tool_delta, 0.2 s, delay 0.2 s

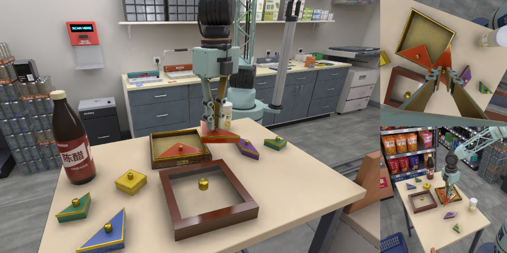R 77 297 638, 1 100 0, 86 0 52, 14. Base. Camera 425, -1 44 90, 100 1 0

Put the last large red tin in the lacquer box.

R539479502501500536486 B500500500
